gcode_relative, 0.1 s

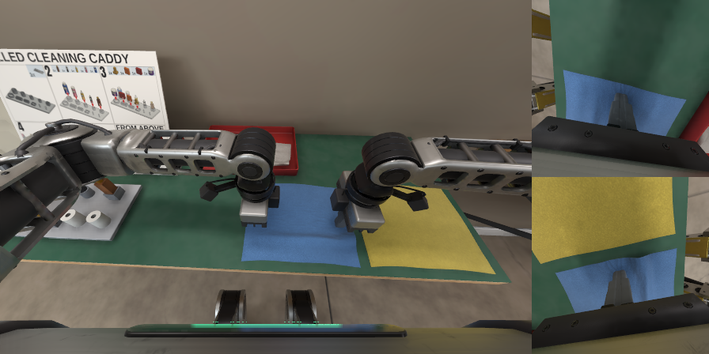R 293 -175 13, -1 0 -100, -100 5 1, 0. L 304 19 13, -1 1 -100, 100 -5 -1, 0. Base. Head 0 52. Camera 115 0 411, 62 0 -79, 0 -100 0

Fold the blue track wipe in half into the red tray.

T1 G91 G1 X2.7 Y-0.1 Z0.0 A0.1 B-0.3 C0.0 S0.0
T2 G91 G1 X1.8 Y0.0 Z0.5 A0.0 B-0.3 C0.0 S0.0
